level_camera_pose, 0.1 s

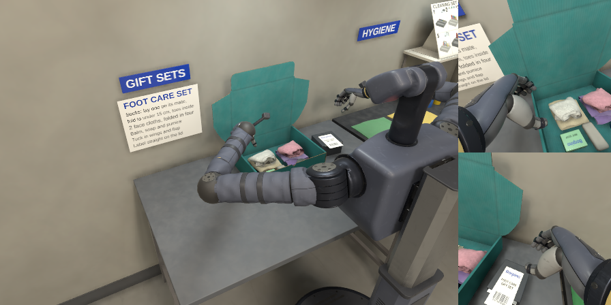R 520 764 1431, -48 88 3, -32 -21 92, 38, tips 15 20 124, 21 73 125, 4 73 125, -12 74 122, -28 76 109. L 61 781 1198, 31 87 38, 49 20 -85, 69, tips 15 -3 125, 21 -88 125, 4 -88 125, -12 -88 122, -28 -89 109. Base. Camera 1809, -2 58 81, 100 3 0
R630691608452588503468479592038t500500500i500500500m500500500r500500500l500500500 L515695549531587538549520415069t500500500i500500500m500500500r500500500l500500500 B500500500

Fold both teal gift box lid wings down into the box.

R627690612444583502472478593038i500499500r500501500 L508693547534584542551521417063t500496500i500503500m500503500r500503500l500503500
